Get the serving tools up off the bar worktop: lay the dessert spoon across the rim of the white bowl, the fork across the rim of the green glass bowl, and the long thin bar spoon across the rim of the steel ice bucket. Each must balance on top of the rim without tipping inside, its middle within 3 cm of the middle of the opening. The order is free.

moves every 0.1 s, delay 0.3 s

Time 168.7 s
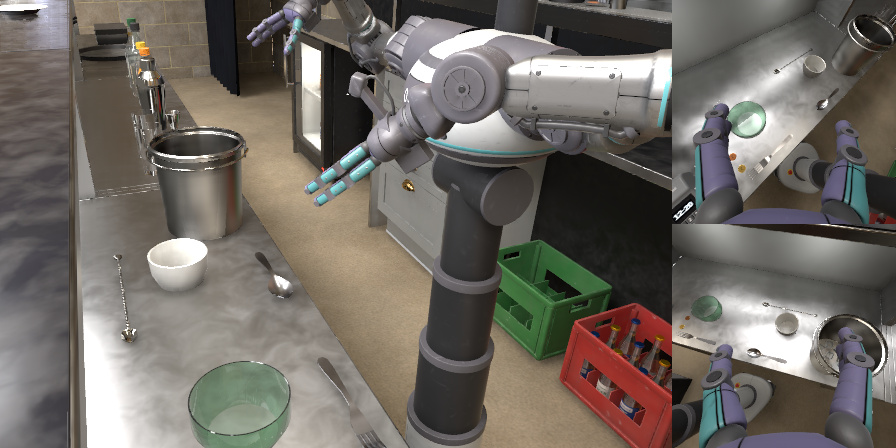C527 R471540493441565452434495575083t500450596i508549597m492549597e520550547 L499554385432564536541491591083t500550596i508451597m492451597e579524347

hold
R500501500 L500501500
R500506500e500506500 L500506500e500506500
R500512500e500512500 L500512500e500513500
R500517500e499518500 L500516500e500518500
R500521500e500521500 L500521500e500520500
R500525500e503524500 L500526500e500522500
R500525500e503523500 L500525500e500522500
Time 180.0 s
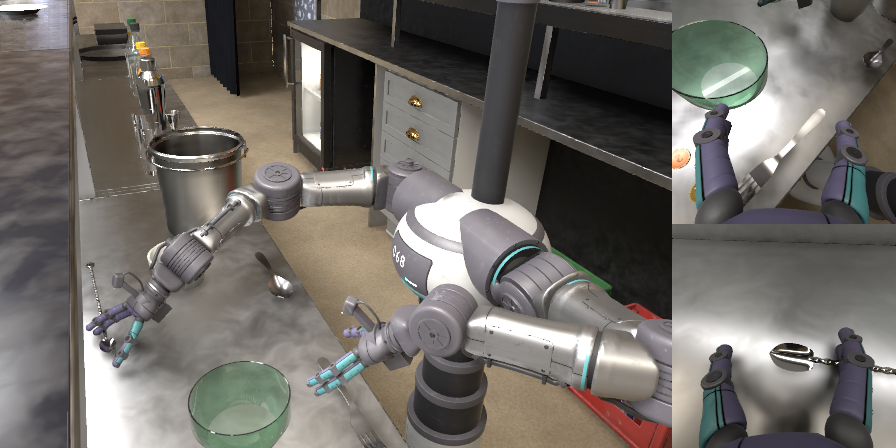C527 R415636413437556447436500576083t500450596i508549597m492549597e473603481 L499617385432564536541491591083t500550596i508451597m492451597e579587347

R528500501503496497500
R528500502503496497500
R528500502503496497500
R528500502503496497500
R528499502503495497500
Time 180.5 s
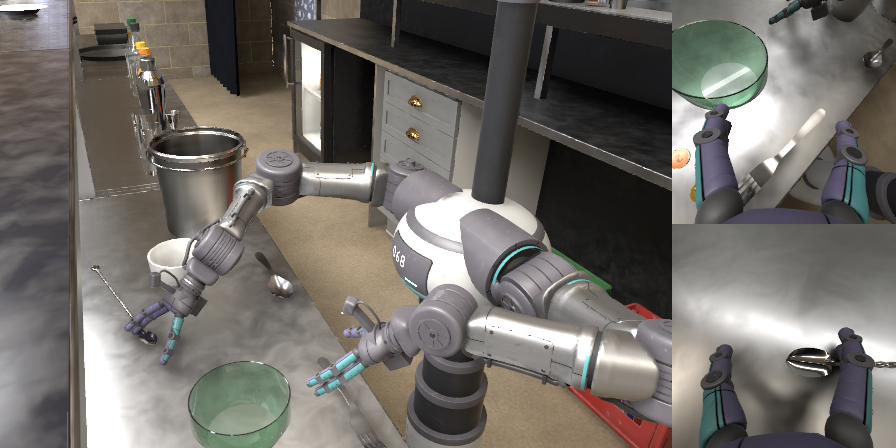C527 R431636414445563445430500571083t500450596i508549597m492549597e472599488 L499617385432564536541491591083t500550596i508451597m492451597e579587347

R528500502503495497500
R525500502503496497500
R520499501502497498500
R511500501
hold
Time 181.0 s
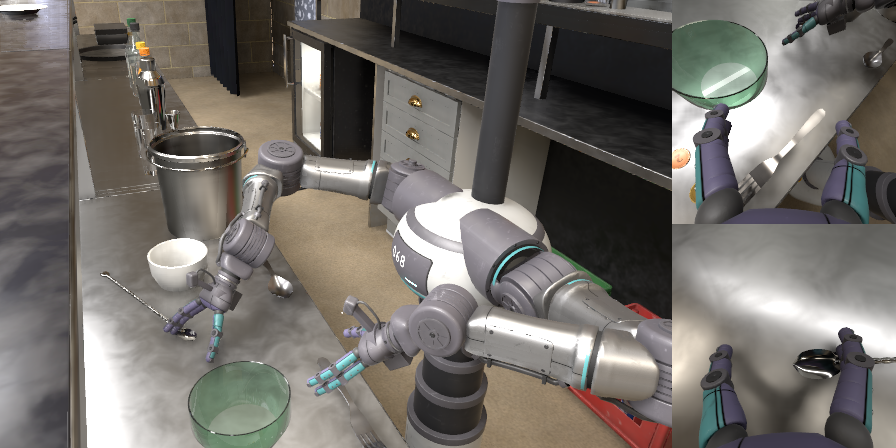C527 R446636415453569445424500565083t500450596i508549597m492549596e473596493 L499617385432564536541491591083t500550596i508451597m492451597e579587347

R500500500
hold
R500499500t500502500i500498500m500497500
R498493499501500500500t500505500i500495500m500494500
R496488498501499500500t500508499i500492499m500491498
R496486499502495500500t500510496i500490496m500490495
R497486501504492500500t500511492i500490492m500490492
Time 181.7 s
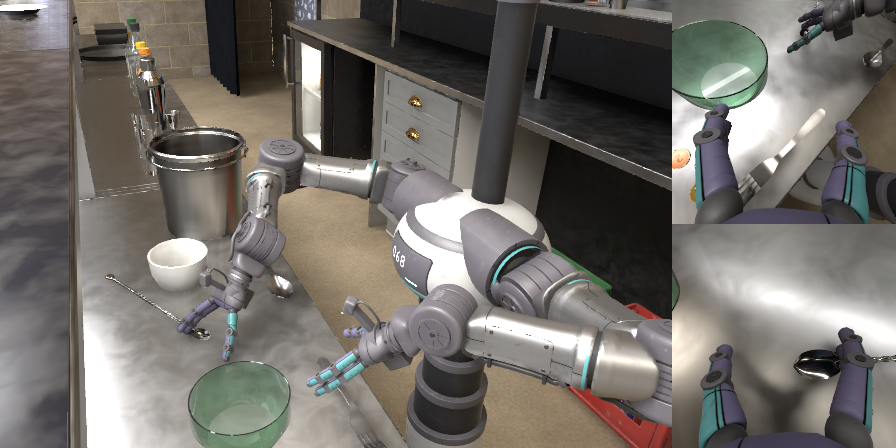C527 R450636415455570445423500563083t500451596i508549597m492548597e473595493 L499617385432564536541491591083t500550596i508451597m492451597e579587347

R497487503507489501500t500509491i500489490m500489491e501495501
R497489504508487501500t500508491i500490491m500490492e501496502
R496493506508486501500t500509494i500490494m500490495
R494496507509485501500t500510497i500490497m500490498
R494498508509484501500t500509499i500490499m500490499
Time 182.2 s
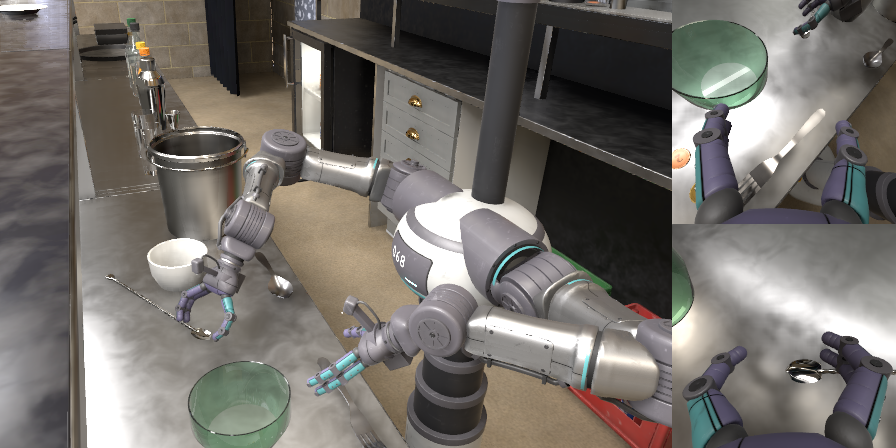C527 R448629415461574445416496554056t500466590i508533590m492532590e474591493 L499617385432564536541491591083t500550596i508451597m492451597e579587347

R494499507509484501500t500509500i500495500m500495500
R494499508509485501500t500504500i500495500m500495500
R494499507509484501500t500501500i500496500
R494499507509484502500t500501500
R494499507509484502500t500502500
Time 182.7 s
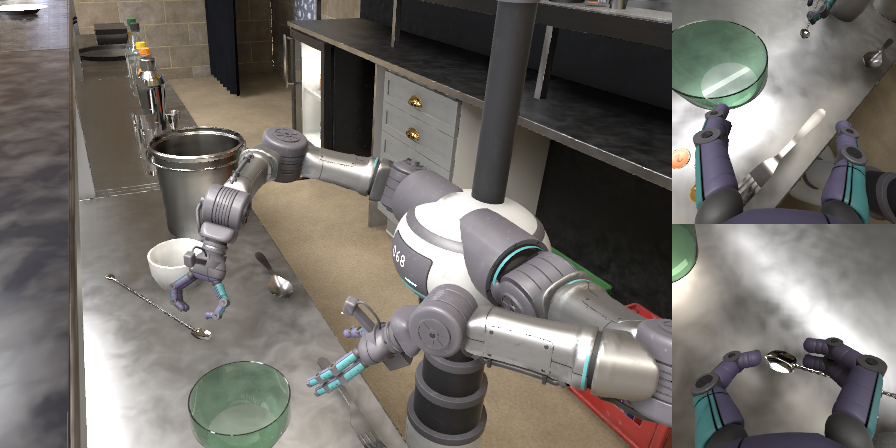C527 R446627419475582449405488527029t500479584i508519585m492518585e474590494 L499617385432564536541491591083t500550596i508451597m492451597e579587347

R494499508509485501500t500501500
R494499508509485501500t500503499i500497499m500497499
R494499507509484501500t500501500i500500501m500499500
R494499507509484501500t500502500i500499500
R495499506509485501500i500501500m500501500
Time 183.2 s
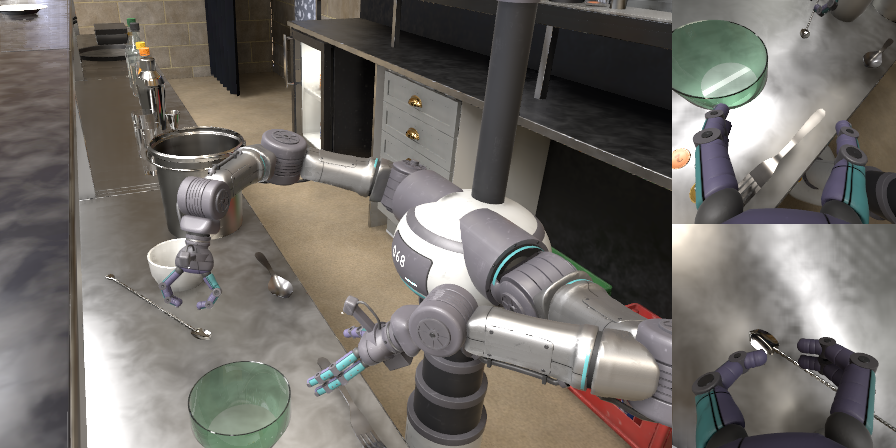C527 R442626423487590458401484496022t500482584i508515585m492515585e474590491 L499617385432564536541491591083t500550596i508451597m492451597e579587347

R496499505509485502500i500501500
R496500504509485502500e500503485
R496500503509485501500
R496500503509485501500
R496500504509484501500
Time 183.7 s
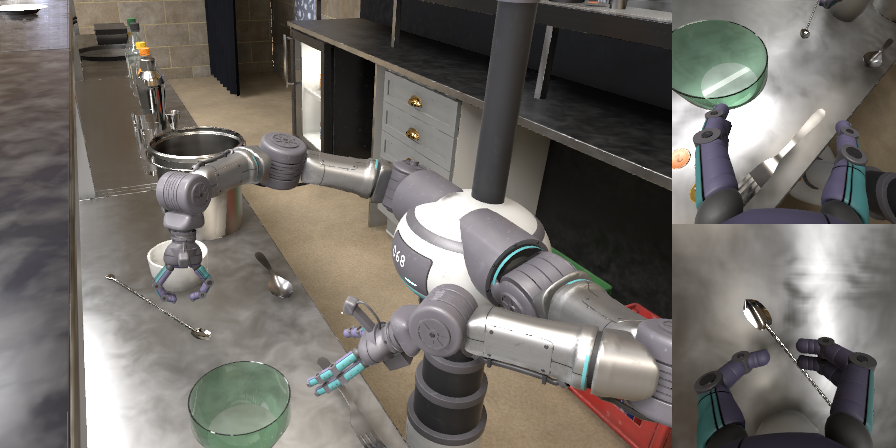C527 R440626427496596471407485465020t500484584i508514585m492515585e474589484 L499617385432564536541491591083t500550596i508451597m492451597e579587347

R496501504509484501500
R497501503509485501500
R497500503508486501500
R497500503507488501500
R498500503506491501500
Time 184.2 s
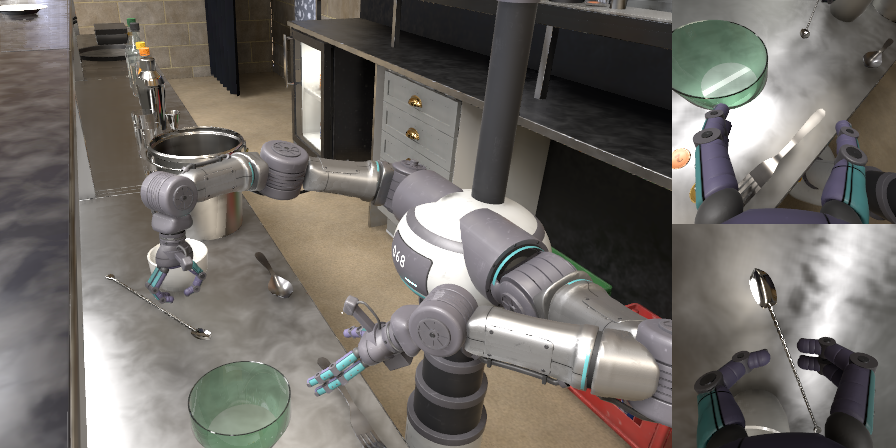C527 R437626429500599488422492438020t500484584i508515585m492515585e475590475 L499617385432564536541491591083t500550596i508451597m492451597e579587347

R498500502504493501500
hold
R500500500501499500500
hold
R500500500
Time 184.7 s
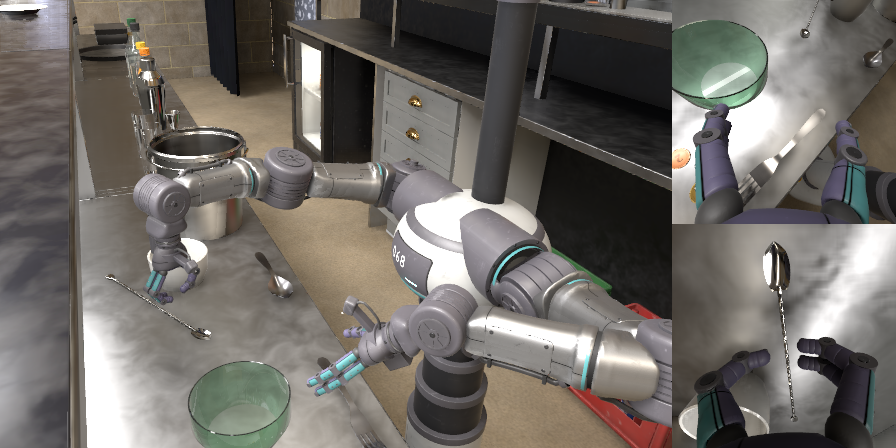C527 R436627431500600500437500422020t500484584i508515585m492515585e477591467 L499617385432564536541491591083t500550596i508451597m492451597e579587347

hold
hold
R500512500
R501525499499499500500
R501526500
R500520500
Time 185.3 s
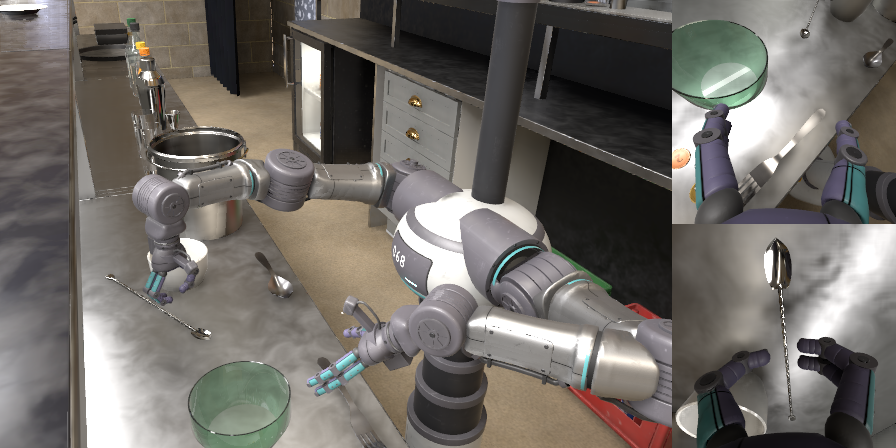C527 R436627431500600501438500422020t500484584i508515585m492515585e478591467 L499617385432564536541491591083t500550596i508451597m492451597e579587347

R500516500
R500513500
R500508500
hold
Rm500500501
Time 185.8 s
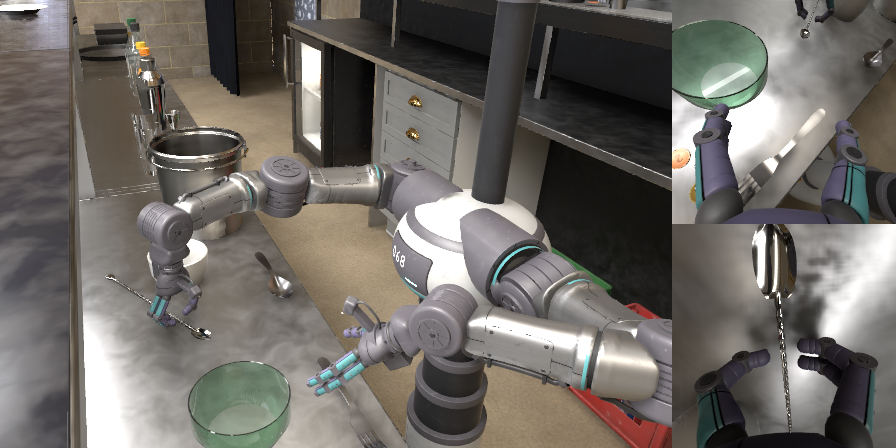C527 R436639430500600500438500421020t500484584i508515585m492515585e476596470 L499617385432564536541491591083t500550596i508451597m492451597e579587347

hold
Rt500501501i500499501m500499501
R500502500t500504501i500496501m500496501
R500501500
Rt500504501i500496501m500496501
Rt500503501i500495501m500495501
Ri500495500m500495500
Rt500503500i500495500m500495500
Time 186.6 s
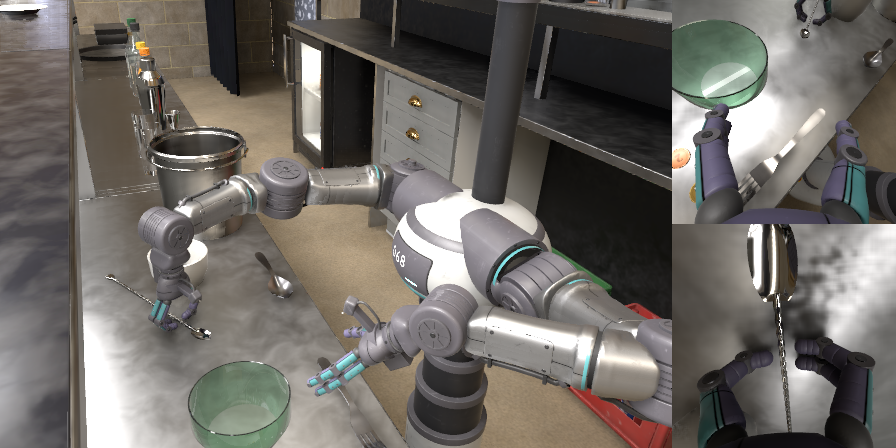C527 R436640430500600500438499421014t500487583i508512584m492512584e476596470 L499617385432564536541491591083t500550596i508451597m492451597e579587347

Rt500503500i500495500m500495500
Rt500503501i500496501m500496501
Rt500503501i500496501m500496501
Rt500501499i500499499m500499499
Rt500505496i500496497m500496497
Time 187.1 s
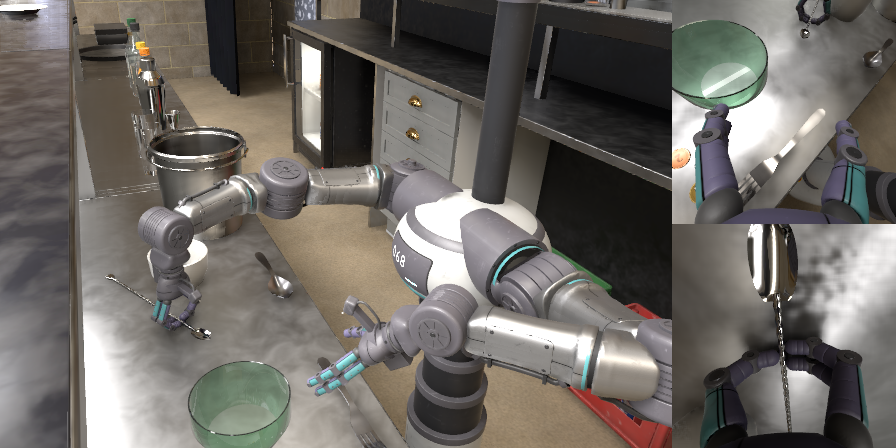C527 R436640430500600500438499421003t500491583i508506584m492506584e476596470 L499617385432564536541491591083t500550596i508451597m492451597e579587347

Rt500508493i500494495m500494495
hold
Rt500508495i500493496m500493496
R500500500
R500497500e499500500 L500497500e500497500
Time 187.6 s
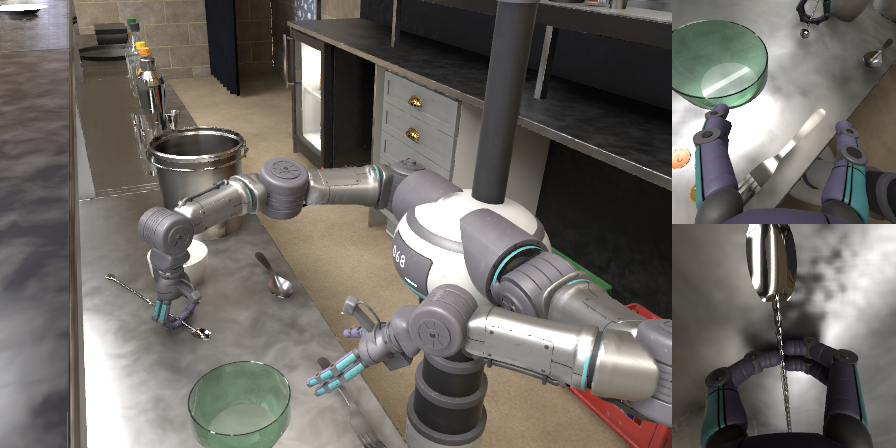C527 R436640430500600500438500421000t500493582i508504583m492504583e476596470 L499617385432564536541491591083t500550596i508451597m492451597e579587347

R500491500t500507496e499494501 L500491500e500491500
R500485500e500485501 L500484500e500485500
R501479500e500479500 L500479500e500480500
R500474500e500477500 L500475500e500478500
R500472500e501475499 L500473500e501477501
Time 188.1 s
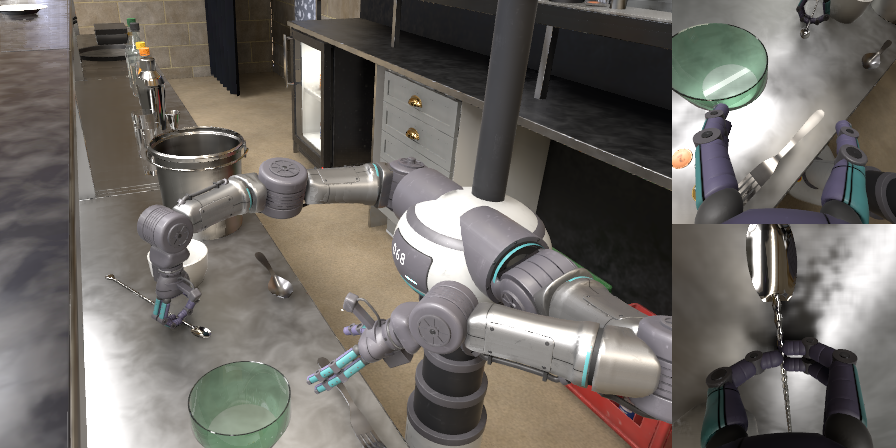C527 R436638430500600500438500421000t500494582i508504584m492504584e475595470 L499615385432564536541491591083t500550596i508451597m492451597e579585347

R500477500e500478500 L501477500e501479501
R500480500e500480500 L501480500e500480500
R500479500e500479500 L500479500e500479500
R500478500t500508495i500492496m500492495e500479500 L500478500e500479500
R501478501e500479501 L500479501e500479500
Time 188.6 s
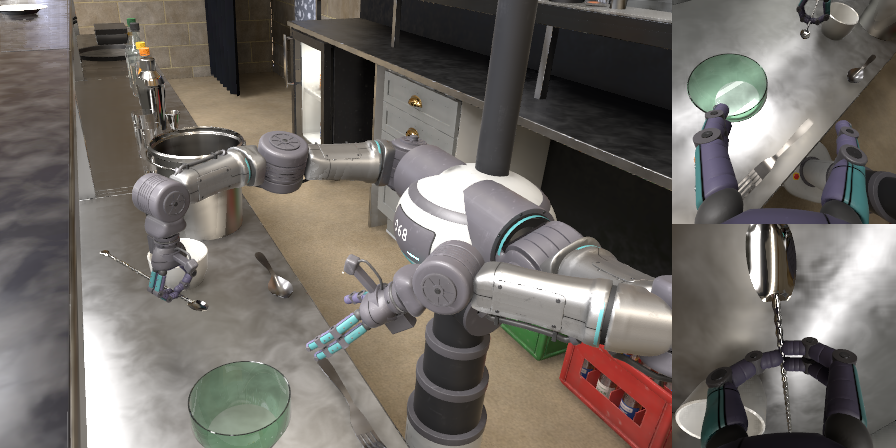C527 R436625430500600500438500421000t500493582i508504584m492503584e476583470 L499602385432564536541491591083t500550596i508451597m492451597e579574347

R501481501e500481501 L500481501e500481500
R500483500e500483500 L500483500e500483500
R500483500e500483499 L500483500e500482499
R500481500e500481500 L500481500e500481500
R500481500e500481500 L501481500e500481500
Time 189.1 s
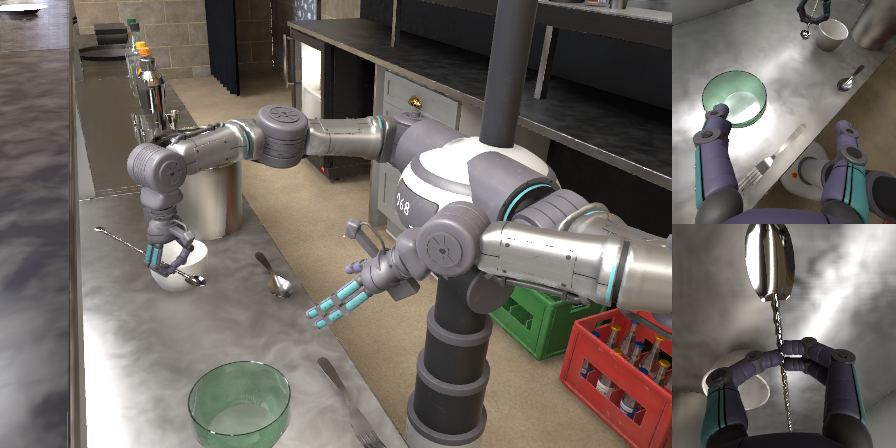C527 R436614430500600500438500421000t500493583i508503584m492503584e476572470 L499591385432564536541491591083t500550596i508451597m492451597e579562347

R500480500e500480500 L501480500e500480500
R500482500e500480500 L500482500e500480500
R500487500e499484501 L500487500e499483499
R501493500e499491501 L500493500e500490499
hold
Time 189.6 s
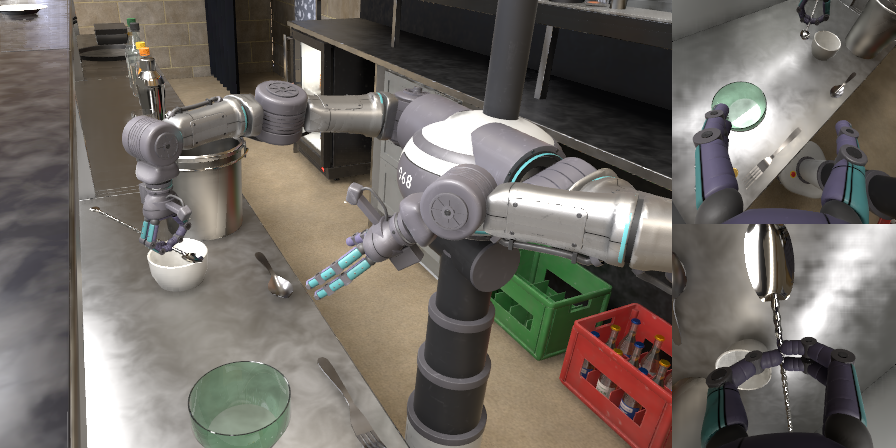C527 R436604430500600500438500421000t500493583i508503584m492503584e476561470 L499581385432564536541491591083t500550596i508451597m492451597e579552347

hold
hold
hold
R500493501
R500488504
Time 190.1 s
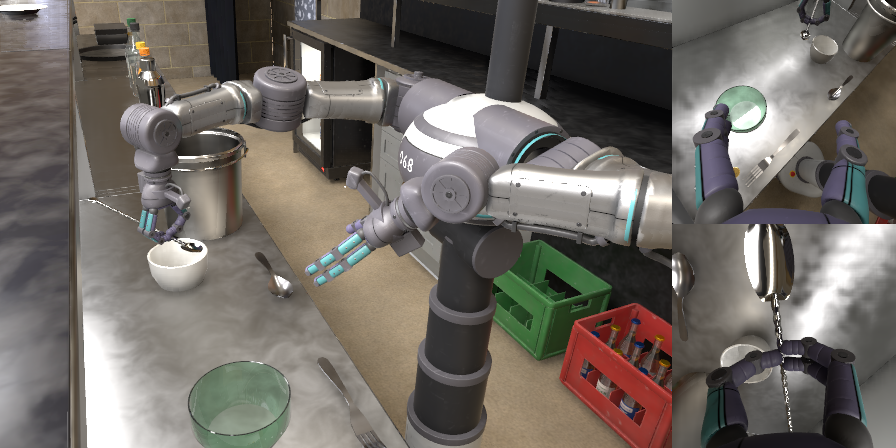C527 R436600430500600500438500421000t500493583i508503584m492503584e475557470 L499577385432564536541491591083t500550596i508451597m492451597e579547347

R500487512500501500500
R501488521
R502488533501502501500
R503487543501502501500
R503486548500502500500e500493549
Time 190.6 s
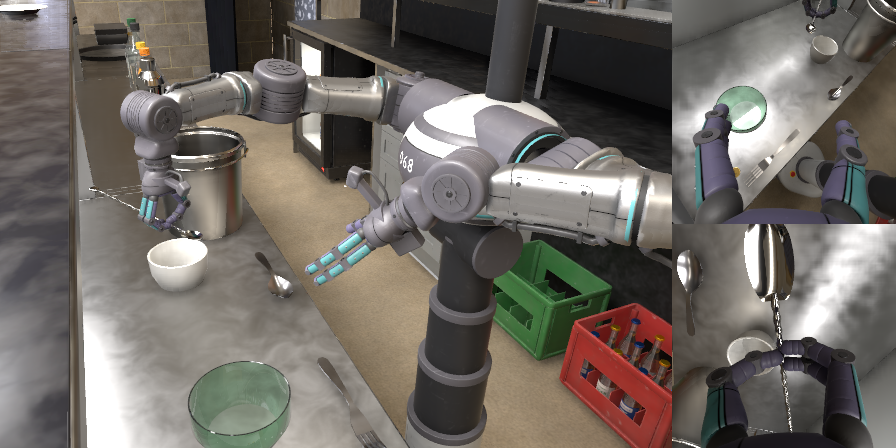C527 R436596434500600500438500422000t500493583i508503584m492503584e475555473 L499577385432564536541491591083t500550596i508451597m492451597e579547347

R503485550500503500500
R503485551501503500500
R503485551501503500500
R503488551
R503491552501502501500
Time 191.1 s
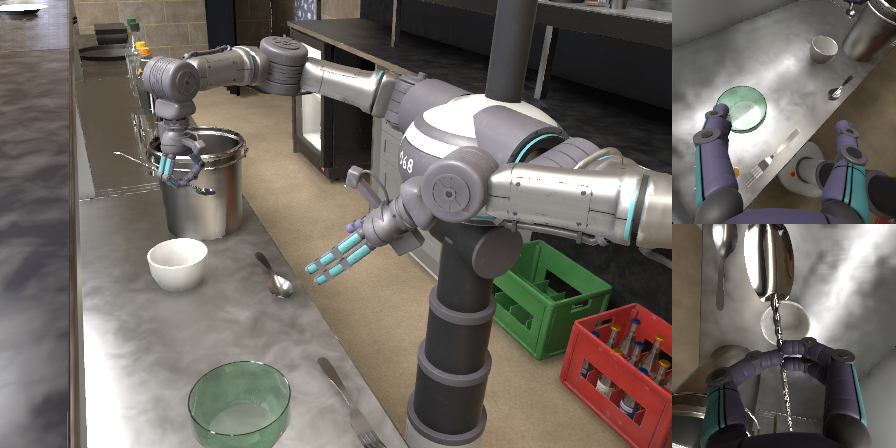C527 R437589458499600501434500425000t500493583i508503584m492503584e474550497 L499577385432564536541491591083t500550596i508451597m492451597e579547347

R503495552501503501500e516507535
R503498552501503500500e517509532
R502502549501502500500e517511528
R502504544501502501500e515509523
R502506533
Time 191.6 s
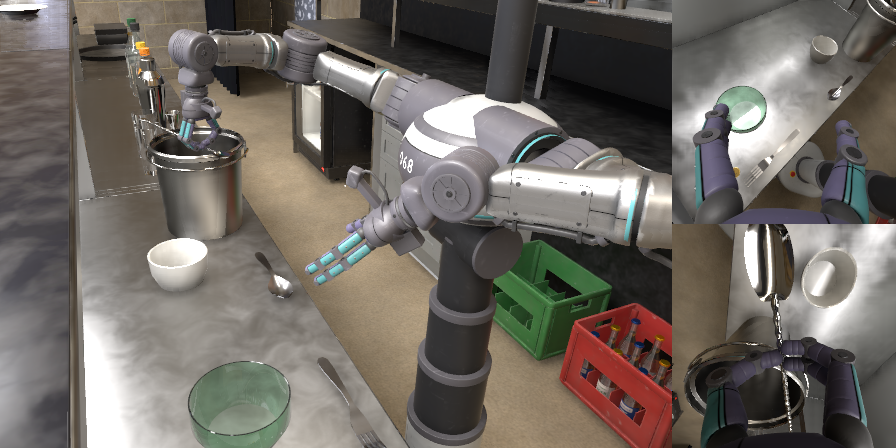C527 R439584487498600502431500428000t500493583i508503584m492503584e482549518 L499577385432564536541491591083t500550596i508451597m492451597e579547347

R501507521500501500500
R500505511
R500502504
R501500501
hold
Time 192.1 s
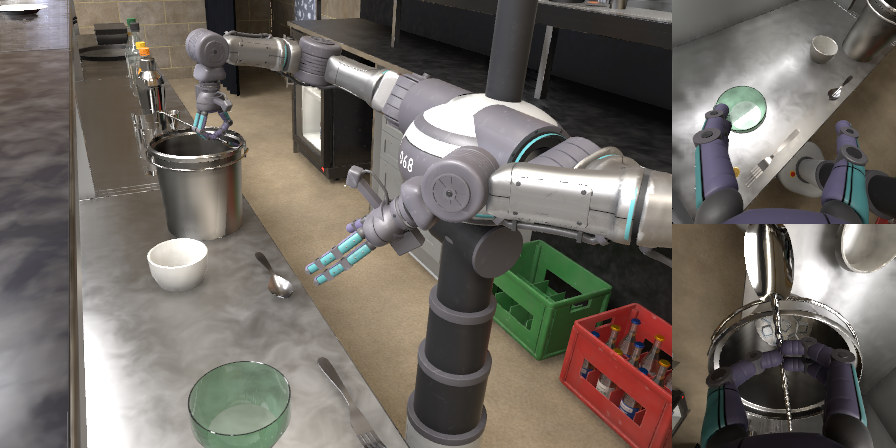C527 R440587505498600502429500430000t500493583i508503584m492503584e489554529 L499577385432564536541491591083t500550596i508451597m492451597e579547347

hold
hold
R500505500
R501510499
R501510499
R500508500
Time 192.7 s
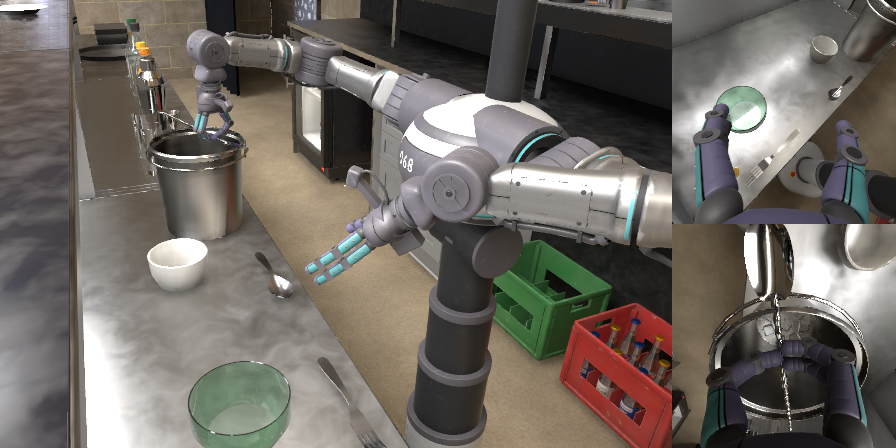C527 R440587506498600502429500430000t500493583i508503584m492503584e490554530 L499577385432564536541491591083t500550596i508451597m492451597e579547347

R500507500
R500506500
hold
Rt500508496i500492494
hold
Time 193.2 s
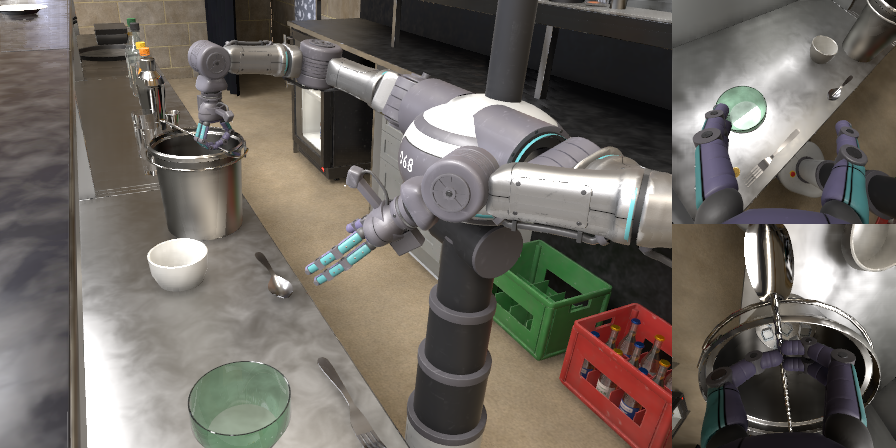C527 R440592505498600502429500430000t500493583i508503584m492503584e490555531 L499577385432564536541491591083t500550596i508451597m492451597e579547347

hold
R500500500
hold
hold
hold
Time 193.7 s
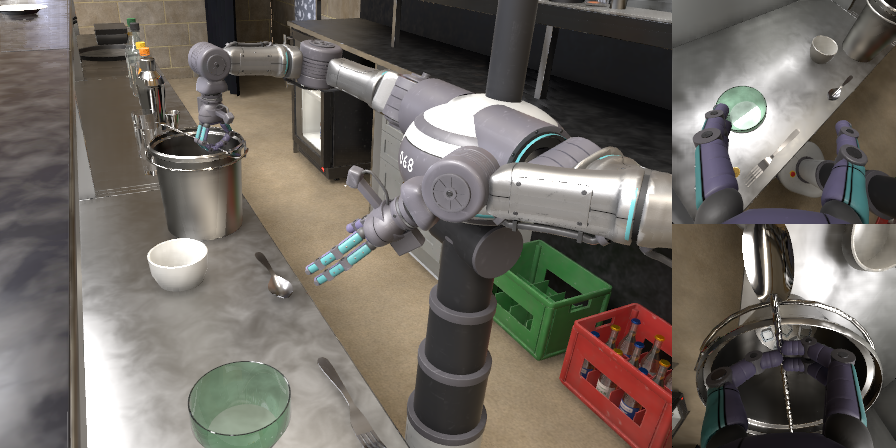C527 R440593505498600502429500430000t500493582i508503584m492503584e490556531 L499577385432564536541491591083t500550596i508451597m492451597e579547347

R500500500
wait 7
Rt500506497i500494496m500493495
Rt500502499i500497499m500497498
Rt500499500i500500501m500501500
Ri500501500
Rm500501500
Rt500499500i500501499m500501500
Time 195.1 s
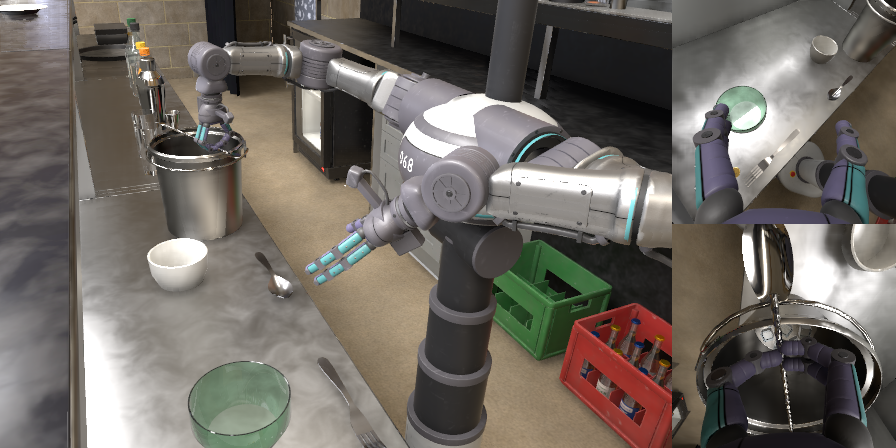C527 R440593505498600502429500430000t500493583i508503584m492503584e490556531 L499577385432564536541491591083t500550596i508451597m492451597e579547347

Rt500497500i500503500m500503500
Rt500493501i500509500m500508500
Rt500489500i500512500m500511500
Rt500490500i500512500m500512500
Rt500494500
Rt500498501i500504501
